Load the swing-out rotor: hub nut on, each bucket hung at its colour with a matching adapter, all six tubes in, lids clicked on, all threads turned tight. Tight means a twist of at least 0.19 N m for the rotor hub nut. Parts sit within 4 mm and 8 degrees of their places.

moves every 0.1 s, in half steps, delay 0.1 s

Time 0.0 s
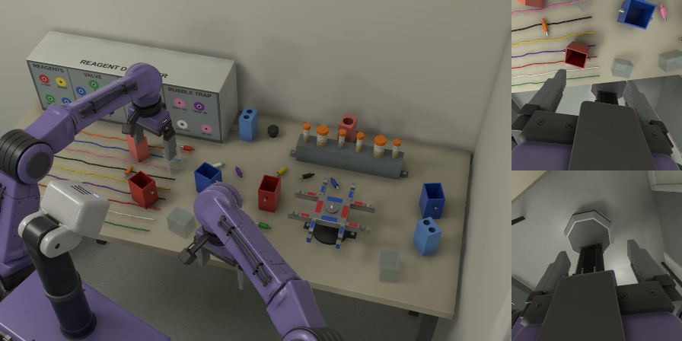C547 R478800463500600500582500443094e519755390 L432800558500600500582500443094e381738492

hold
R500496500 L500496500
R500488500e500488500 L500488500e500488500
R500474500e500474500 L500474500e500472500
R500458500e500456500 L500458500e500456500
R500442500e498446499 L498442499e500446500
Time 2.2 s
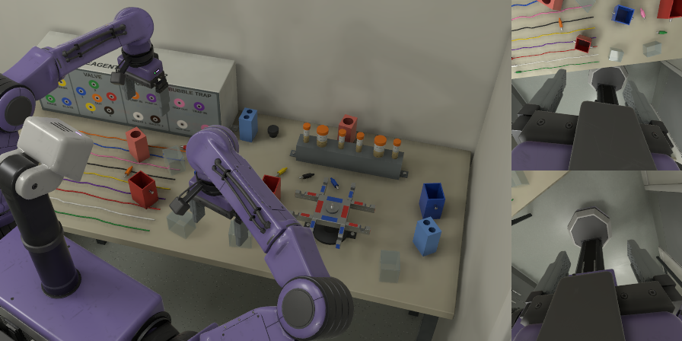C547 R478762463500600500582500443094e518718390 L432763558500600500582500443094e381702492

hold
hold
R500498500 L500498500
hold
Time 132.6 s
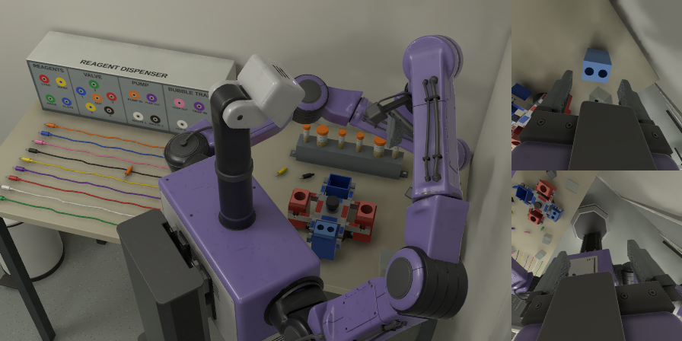C547 R565716461500600500550500413094e555699387 L601824517499600500535500406075e524750544

hold
hold
L499520502500498500500
L499540502
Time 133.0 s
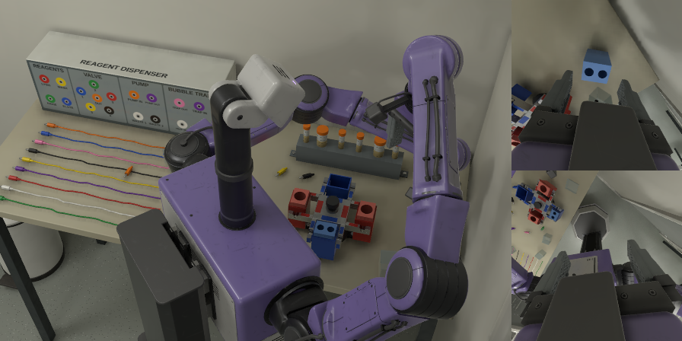C547 R565716461500600500550500413094e555699387 L601824517500600500535500406075e524750544

L499558502
L500560503
L500544503
hold
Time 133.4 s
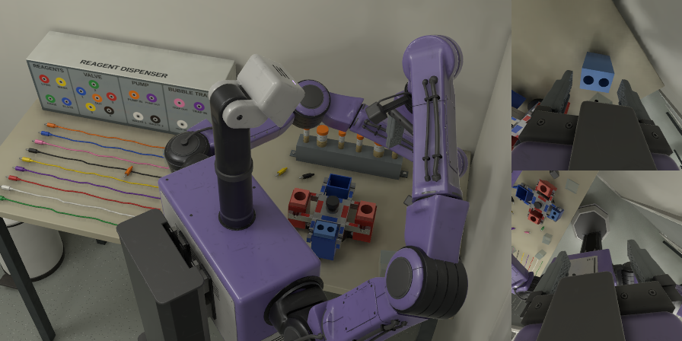C547 R565716461500600500550500413094e555699387 L601833517499600500536500407075e525754543

hold
hold
hold
L500500500500500500465
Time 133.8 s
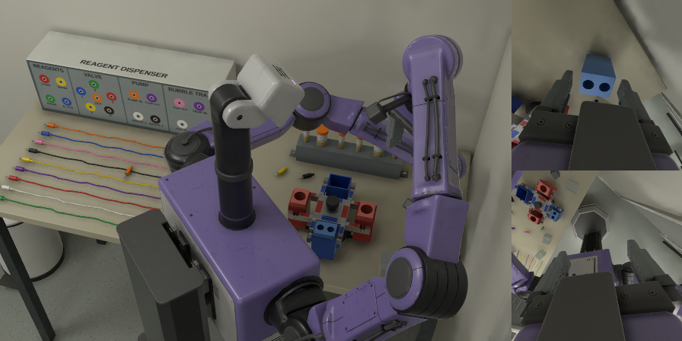C547 R565716461500600500550500413094e555699387 L601834517500600500536500407075e525754543

hold
hold
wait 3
L500470500e494486505
L500440500e489470507
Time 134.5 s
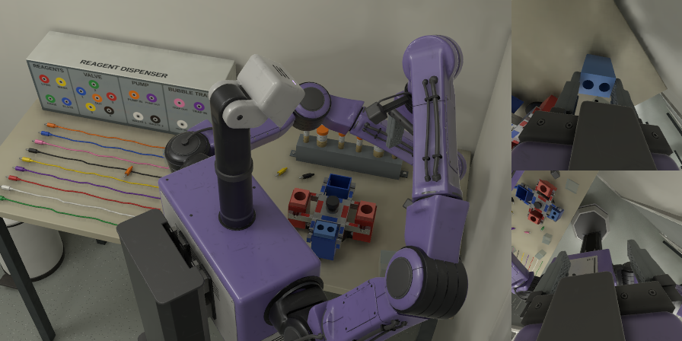C547 R565716461500600500550500413094e555699387 L601834517500600500536500407050e525754543

L500402500e487452507
L498378499e486444505
L497362500500498500500e483436502
L492362504500496500500e479434504
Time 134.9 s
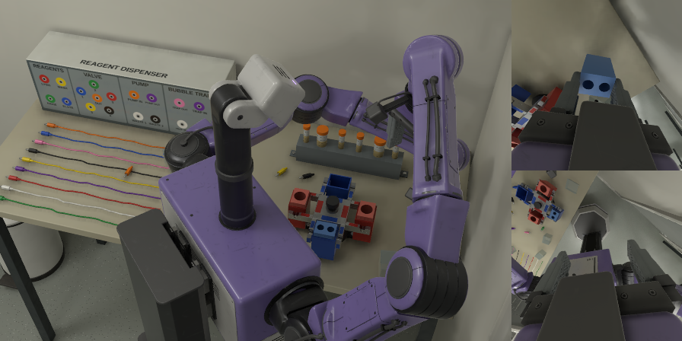C547 R565716461500600500550500413094e555699387 L601819518500600500536500407050e523746545

L468384521500484500500e462432526
L439414539500470500500e442436552
L415450558500458500500
L400476567500452500500
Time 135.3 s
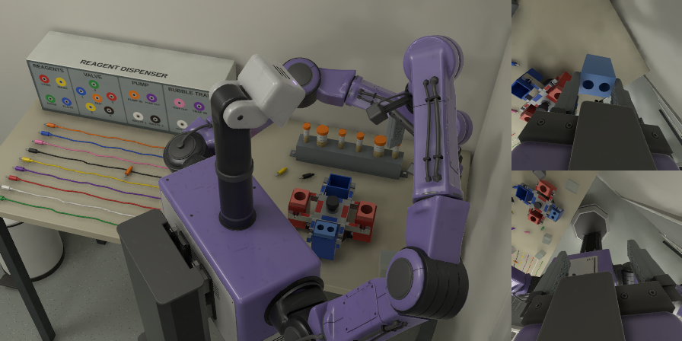C547 R565716461500600500550500413094e555699387 L598803520500600500542500409050e519738548

L392494571499448502500
L391500570499446502500e402466571
L391504570499446502500e397474567
L392504571499446502500e395478560
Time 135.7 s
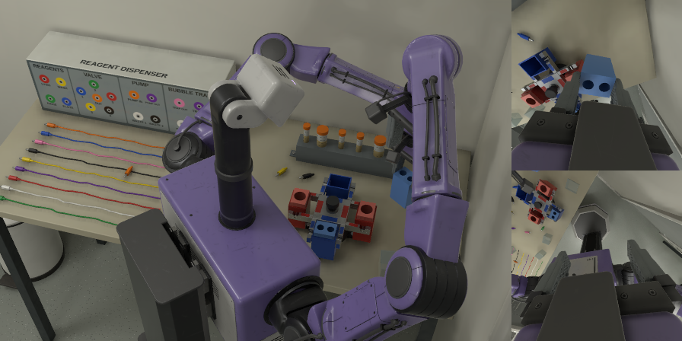C547 R565716461500600500550500413094e555699387 L580800532501600500567500426050e501730562

L391504572499446502500e393482554
L391504572499446502500e389488548
L389504571499446502500e387496544
L393506569500448503500e389502538
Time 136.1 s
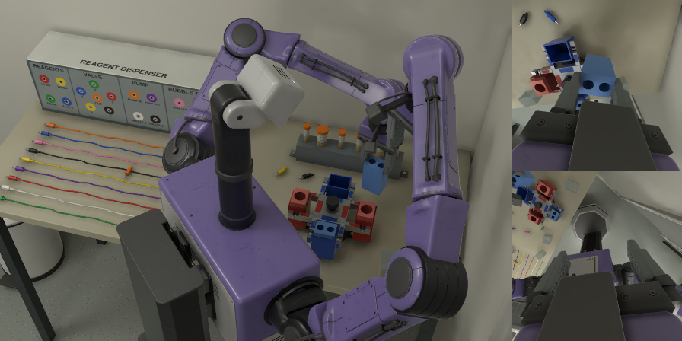C547 R565716461500600500550500413094e555699387 L564801543501600500585499448050e484727570

L409514559500454503500
L427524545500464503500
L455524529
L476516514500488500500
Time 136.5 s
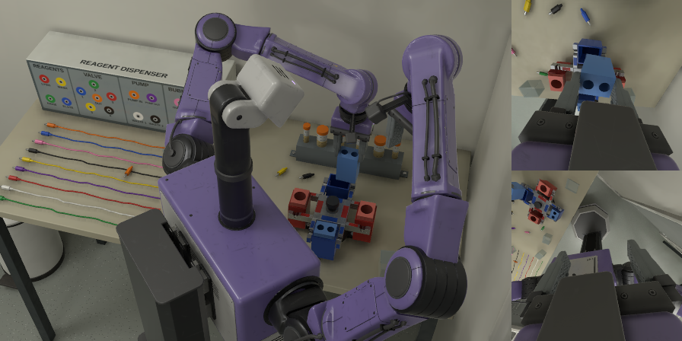C547 R565716461500600500550500413094e555699387 L551802551500600500594500467050e473728574

hold
hold
hold
hold
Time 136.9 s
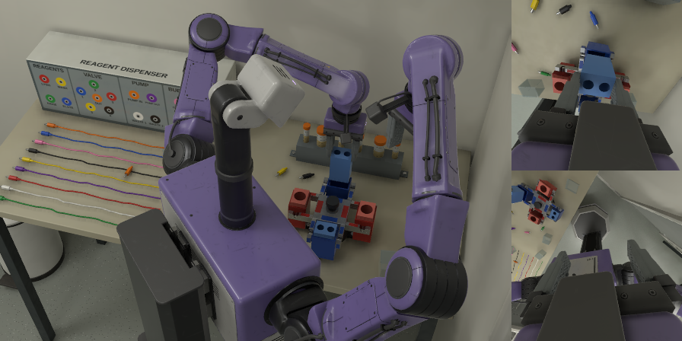C547 R565716461500600500550500413094e555699387 L549804553500600500596500472050e470729575

L499512502
L499524502
L499530502
L500528500
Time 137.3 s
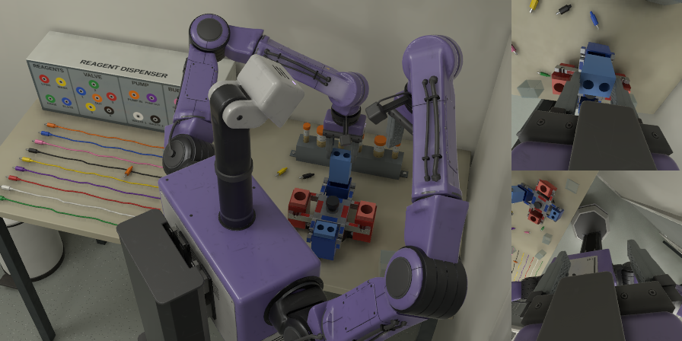C547 R565716461500600500550500413094e555699387 L548806553500600500596500472050e470730575

L500524500
L500520500
L500514500
hold
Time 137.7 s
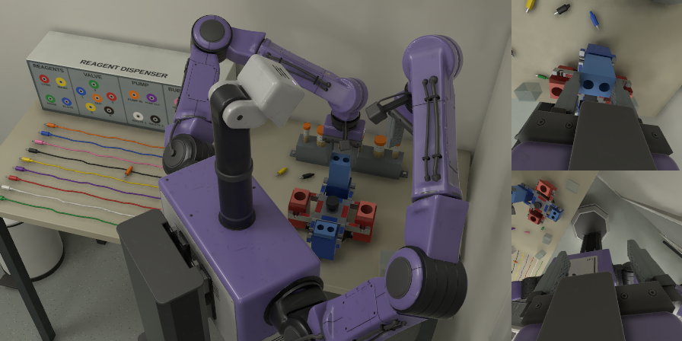C547 R565716461500600500550500413094e555699387 L548810553500600500596500472050e471731575

hold
hold
hold
L500524500e505516506
L500550500
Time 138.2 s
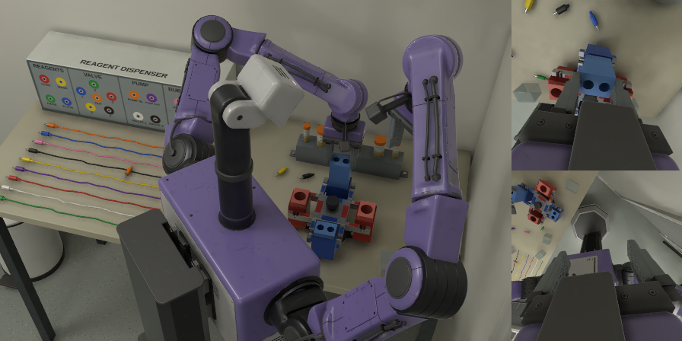C547 R565716461500600500550500413094e555699387 L549811553500600500596500472050e471731575

L500574500
L500582500
L498574499
L498558499e515526507
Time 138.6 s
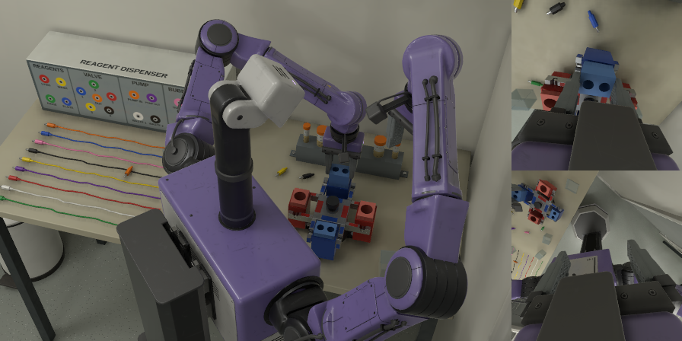C547 R565716461500600500550500413094e555699387 L549822553500600500596500472050e474735577

L498536499
L500518500500500500511
hold
hold
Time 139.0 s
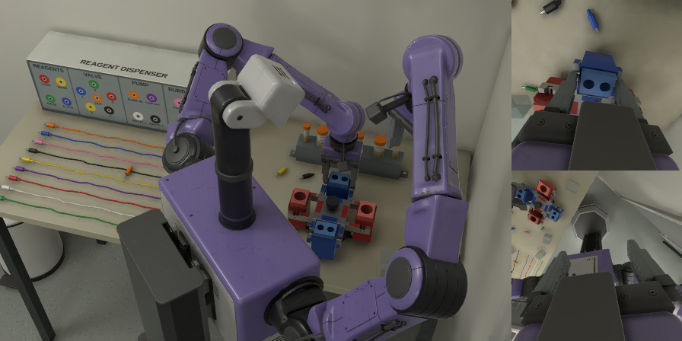C547 R565716461500600500550500413094e555699387 L549828553500600500596500472061e476738577

hold
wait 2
L500472500500502500500
L502446504500504500500
L513432515500516500500
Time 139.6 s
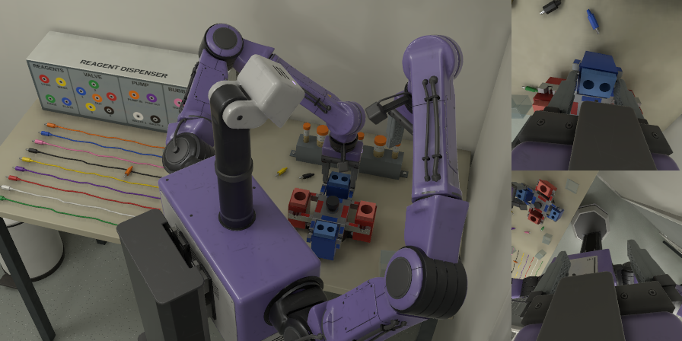C547 R565716461500600500550500413094e555699387 L549827553500600500596500472061e476738577

L525438527500528500489
L537456541500540500500
L543476549500548500500e519514502
L546490551500550500500e525524504
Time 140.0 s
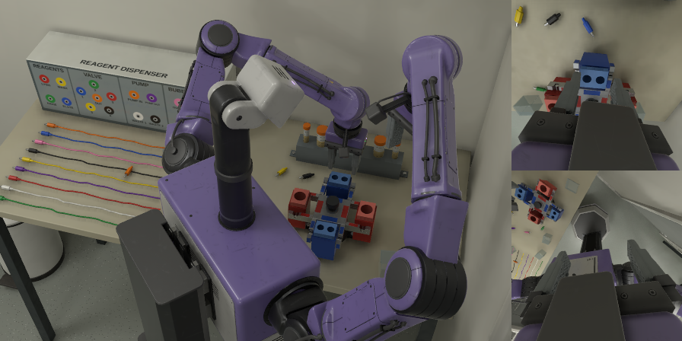C547 R565716461500600500550500413094e555699387 L551818556500600500592500461050e475735576

L546496551500552500500
L546498551500552500500
L546498551500552500500
L546498551500552500500
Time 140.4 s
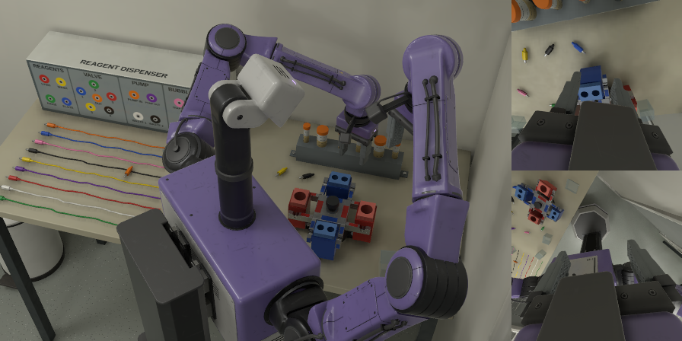C547 R565716461500600500550500413094e555699387 L559816564500600500578500437050e479738577

L545498553501552498500
L545498553501552498500
L546498551501552498500e536528495
L546498551500552500500
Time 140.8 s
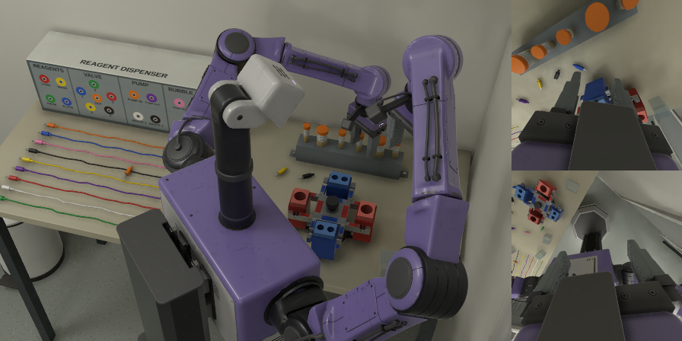C547 R565716461500600500550500413094e555699387 L566816572500600500558500418050e484741576

L546498551500552500500
L546500551500550500500
L546500551501550498500
L541498545501544498500
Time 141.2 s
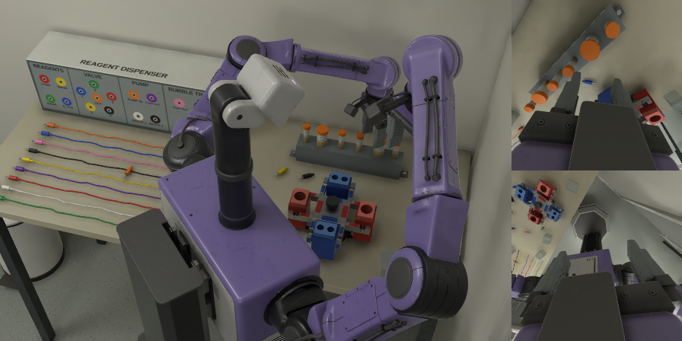C547 R565716461500600500550500413094e555699387 L573816580499600499533500406050e491745575

L533498536503536500500
L520498523503524500500
hold
hold
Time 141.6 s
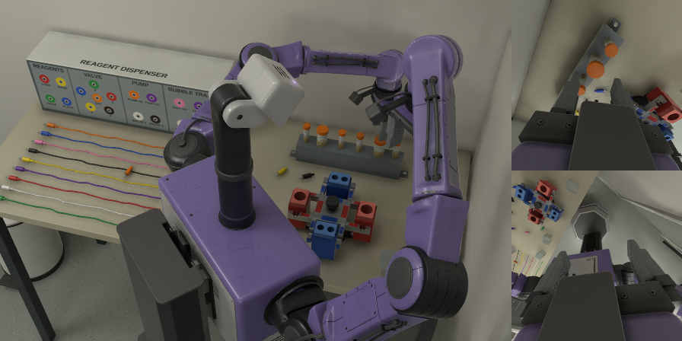C547 R565716461500600500550500413094e555699387 L579816586500600500513500401050e497748572

hold
hold
hold
L500526500
L500550500e505530504
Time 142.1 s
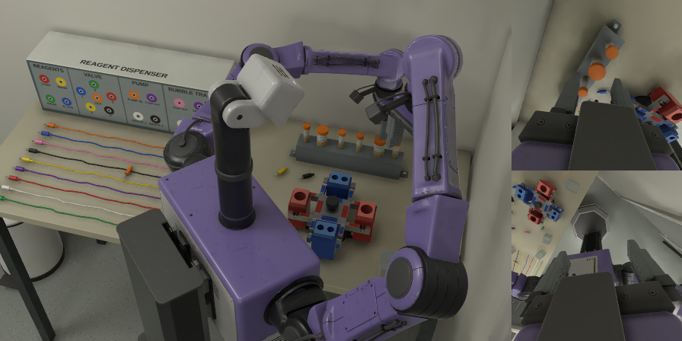C547 R565716461500600500550500413094e555699387 L579816587500600500510500401050e498748572

L500572500e506536502
L500572500e506536502
L499554502
hold
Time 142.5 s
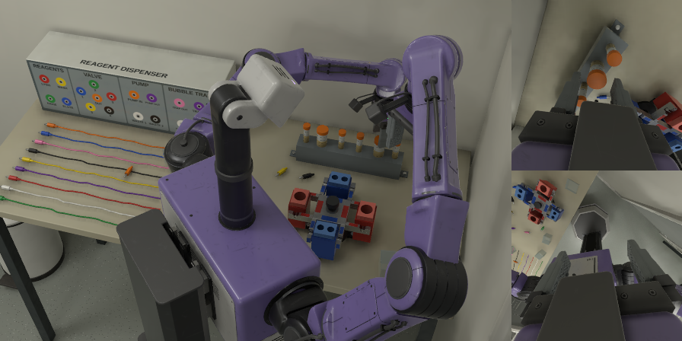C547 R565716461500600500550500413094e555699387 L579824587500600500510500401050e498753572

hold
L498504499
hold
L500502500500500500476
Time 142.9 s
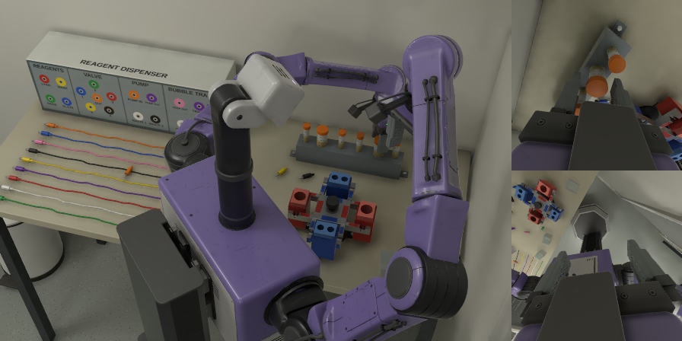C547 R565716461500600500550500413094e555699387 L579828587500600501510501401050e499755572

L500500500
hold
hold
hold
L500498500498500499492
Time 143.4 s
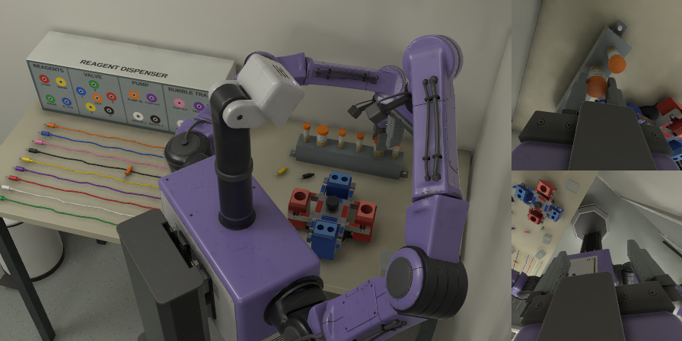C547 R565716461500600500550500413094e555699387 L579828587500600501510501401032e499755572

hold
L500500500
L500500500500500500500
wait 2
L501468498
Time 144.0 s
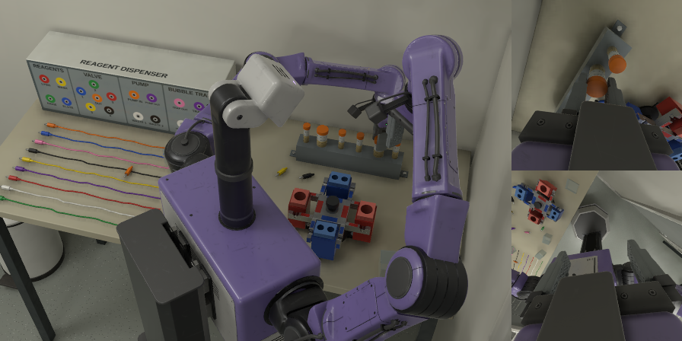C547 R565716461500600500550500413094e555699387 L579828587500600500510500401032e498755572

L500436500
L500398500
L498374496e487450497
L492372471
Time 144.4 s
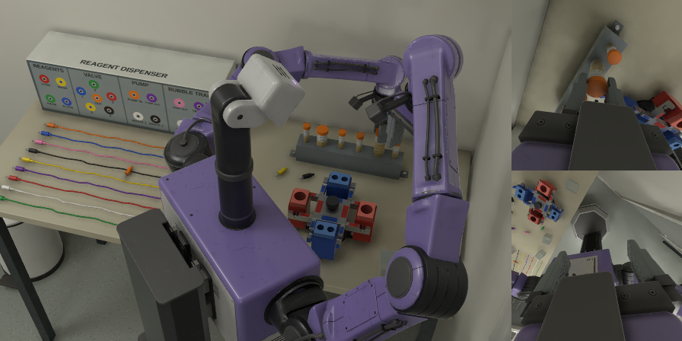C547 R565716461500600500550500413094e555699387 L579819587500600500510500401032e498751572

L484384442
L475416405
L466446377
L459470357e465460503
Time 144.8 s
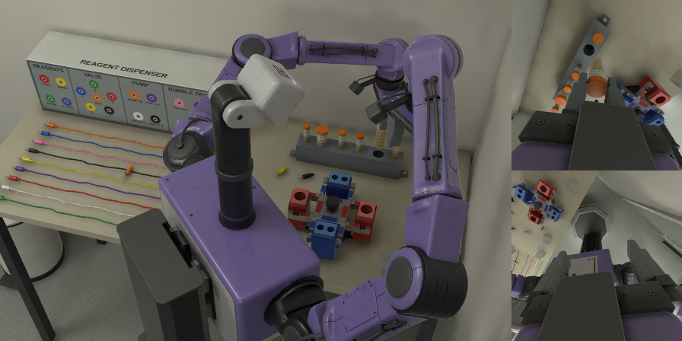C547 R565716461500600500550500413094e555699387 L577802578501600500510500401032e494742572

L458480349e473466499
L456484345e481468495
L457486343e491464488
L457486343e501462483
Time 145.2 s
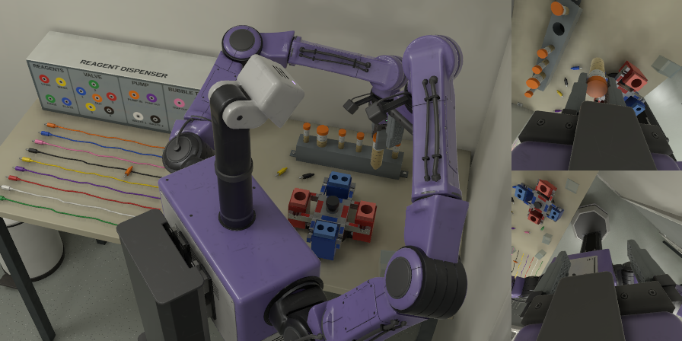C547 R565716461500600500550500413094e555699387 L571798556501600501510501401032e489736572

L458488346e509462479
L462496367e513470480
L469508393
L480512431
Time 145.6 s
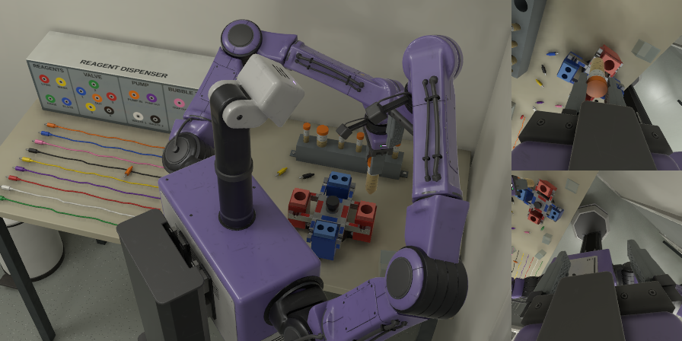C547 R565716461500600500550500413094e555699387 L565796533500600501510501401032e489730569

hold
hold
hold
hold
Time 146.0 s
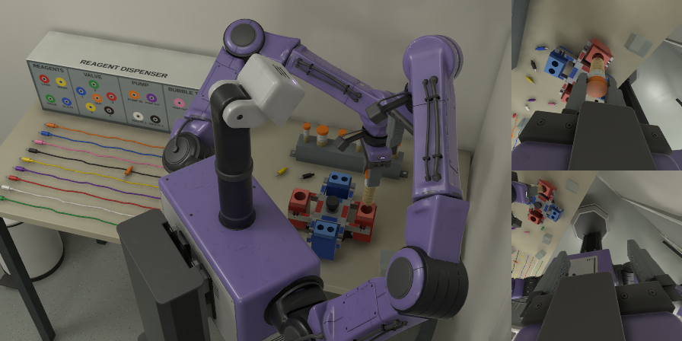C547 R565716461500600500550500413094e555699387 L563798527500600500510500401032e491729568

hold
L498514499
L498528499
L497542500
L499548502
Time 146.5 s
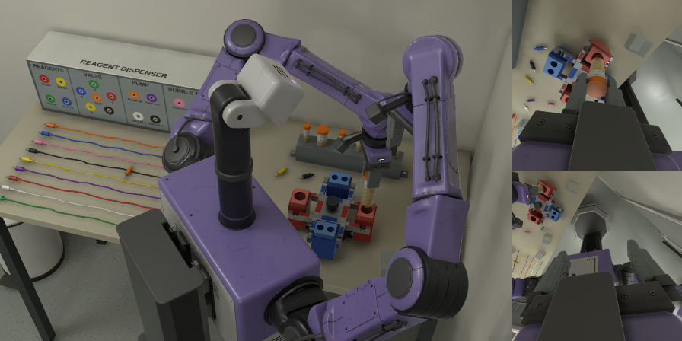C547 R565716461500600500550500413094e555699387 L563800527500600500510500401032e492730568

L500560500e512528507
L500572500e514534508
L500582497e518542509
L498582499
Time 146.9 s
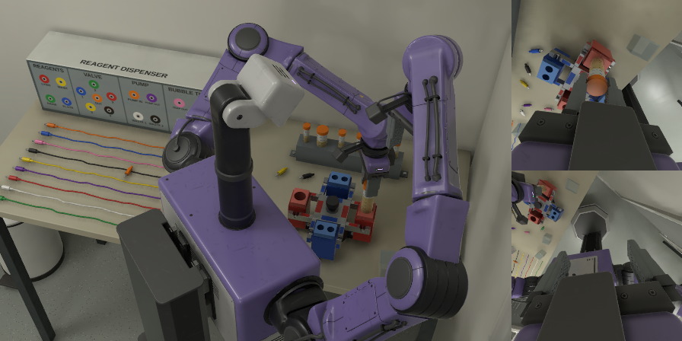C547 R565716461500600500550500413094e555699387 L563810527500600500510500401032e494734569

L498572499
L500556497
L500536497
L498518499500500500512
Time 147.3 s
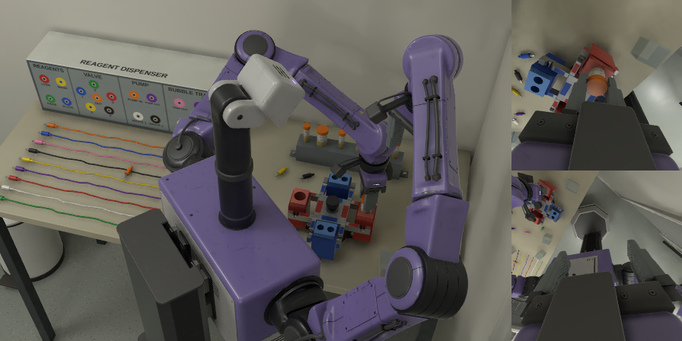C547 R565716461500600500550500413094e555699387 L563820527500600500510500401032e496738570

hold
hold
hold
hold
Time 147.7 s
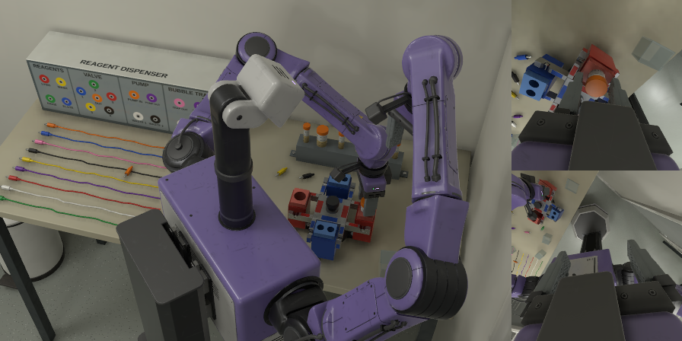C547 R565716461500600500550500413094e555699387 L563822527500600500510500401044e496739570

L500500500
hold
hold
hold
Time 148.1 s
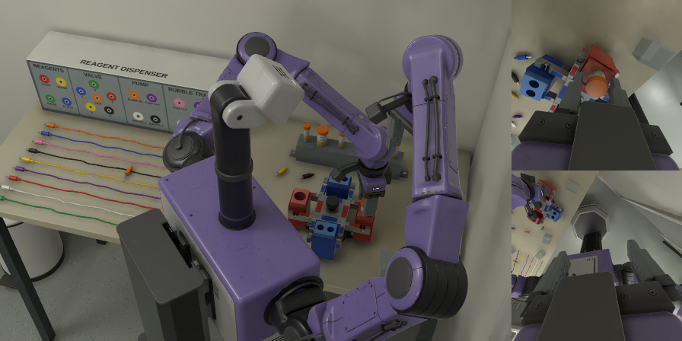C547 R565716461500600500550500413094e555699387 L563822527500600500510500401044e496739570

L500470500
L502440504e486476499
L514420528500506500500e478476503
L528422559500512500495e478486506
L545450593500518500500e487508510
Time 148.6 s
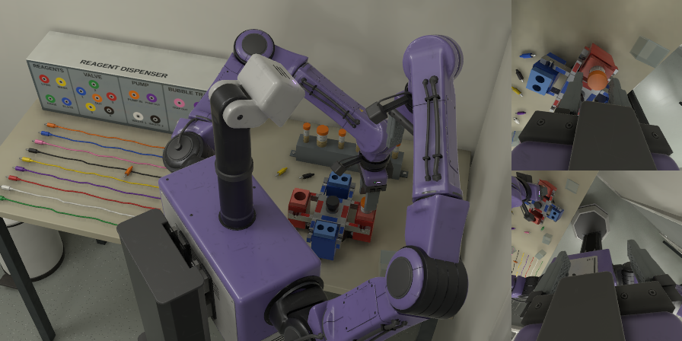C547 R565716461500600500550500413094e555699387 L563816528500600500510500400044e495737570

L557478620500524500500e497522510
L563502635500526500500e507538511
L565512641500528500500e518544506
L565516641500528500500e527546501
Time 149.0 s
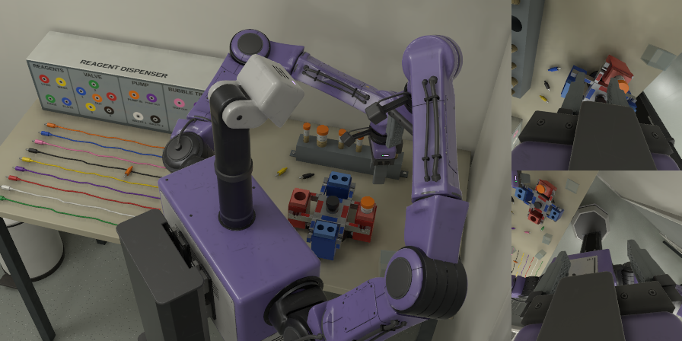C547 R565716461500600500550500413094e555699387 L571810543500600500499500400039e493739571

L565518641501528498500e535546494
L567518643501528498500e548546484
L566518640503526500500e556550473
L559516624503524500500
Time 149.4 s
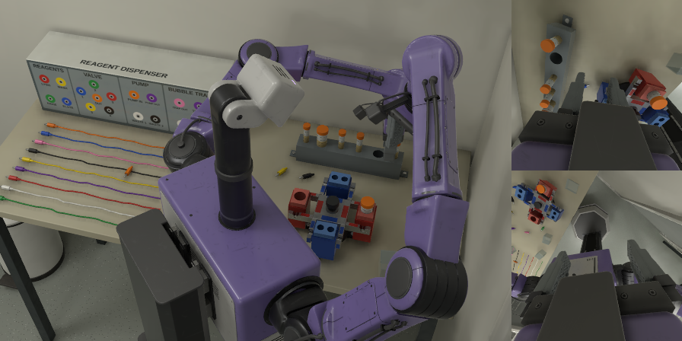C547 R565716461500600500550500413094e555699387 L582812568500600499482499402039e501748570

L546514601503520500500
L530510566
hold
hold
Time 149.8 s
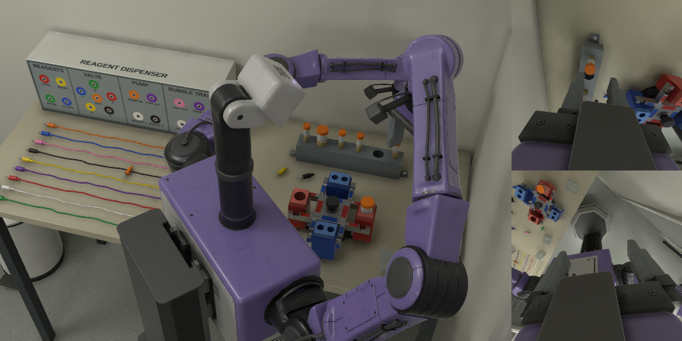C547 R565716461500600500550500413094e555699387 L589814582499600499473499404039e507752566

L502500504501502498500
hold
hold
hold
L502526501
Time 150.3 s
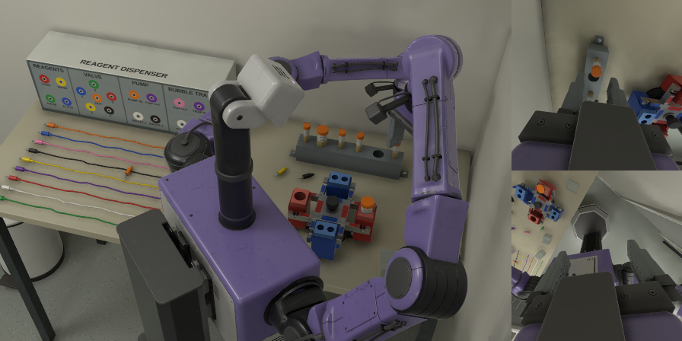C547 R565716461500600500550500413094e555699387 L590814584500600500471500404039e508753565

L500550500
L500572500
L500572500
L501554498
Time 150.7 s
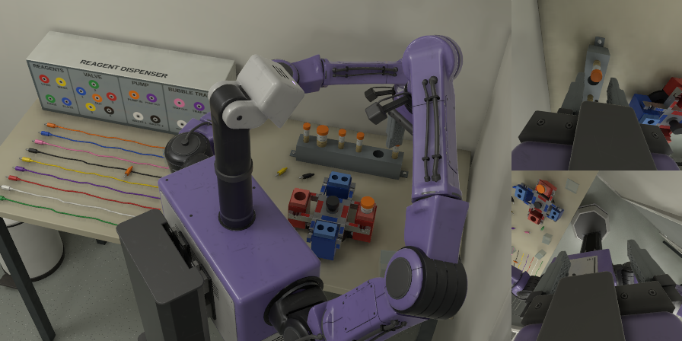C547 R565716461500600500550500413094e555699387 L590820584500600500471500404039e509755565

L501530498
hold
hold
hold
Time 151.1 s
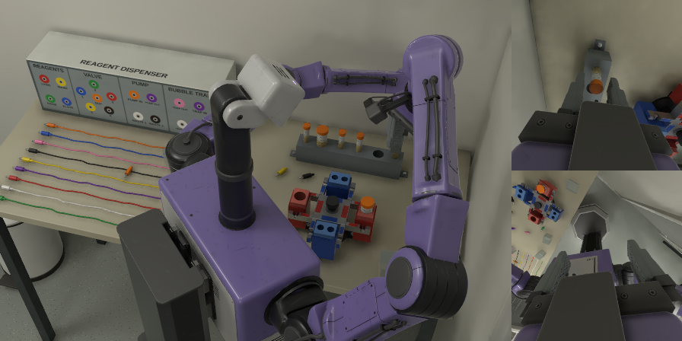C547 R565716461500600500550500413094e555699387 L590827584500600500471500404039e509758564

L500500500500500500476
hold
hold
L500500500500500500492
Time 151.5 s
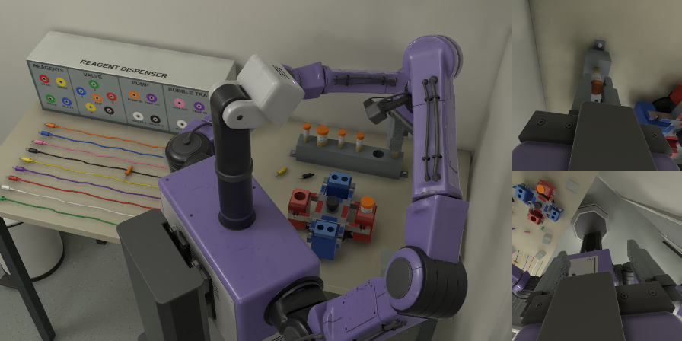C547 R565716461500600500550500413094e555699387 L590827584500600500471500404019e509758564

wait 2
L500470500
L500438500e495478504
L500398500
L494378495
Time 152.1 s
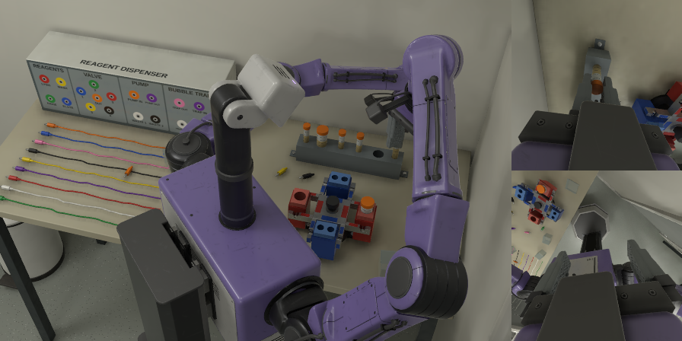C547 R565716461500600500550500413094e555699387 L590822584500600500471500404019e509757565

L472376478
L446392456
L417418434e405442551
L395442416e391452552
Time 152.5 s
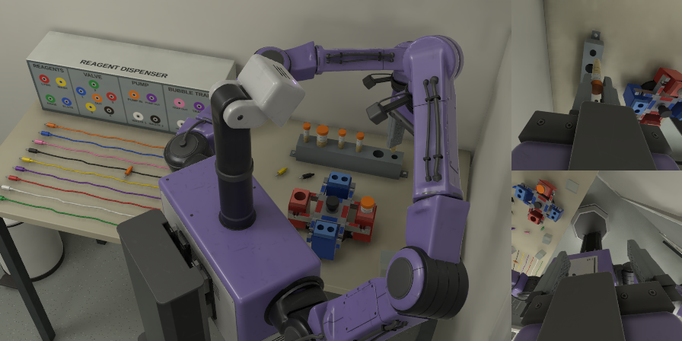C547 R565716461500600500550500413094e555699387 L586804580501600501471501404019e504747567

L384458405e388462547
L379466401e389468538
L379470399e397472529
L382474401e404478522
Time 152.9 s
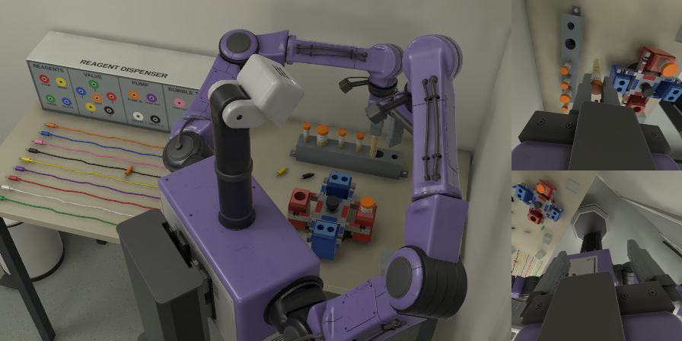C547 R565716461500600500550500413094e555699387 L567796565501600501471501404019e483739576

L398492413e425488515
L420510433e442500513
L449516458
hold
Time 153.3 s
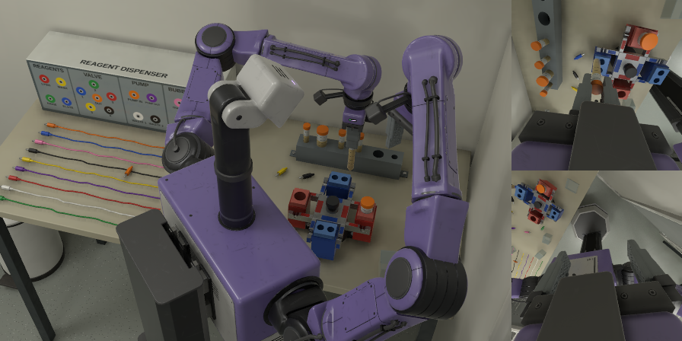C547 R565716461500600500550500413094e555699387 L554795554501600501471501404019e474738578

hold
hold
hold
hold
L498516499
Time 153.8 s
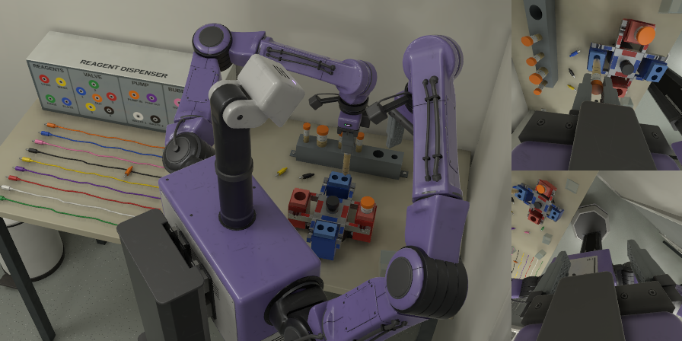C547 R565716461500600500550500413094e555699387 L552796552500600500471500404019e472738578

L498530499
L498544499
L500548500
L500560500
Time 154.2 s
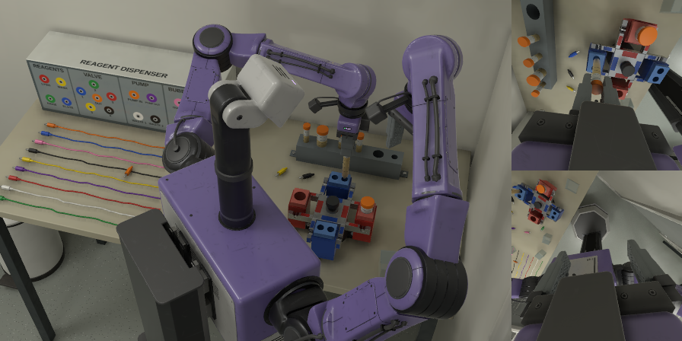C547 R565716461500600500550500413094e555699387 L552800552500600500471500404019e472740579

L499572502
L500582500e505536509
L500584500
L500574500
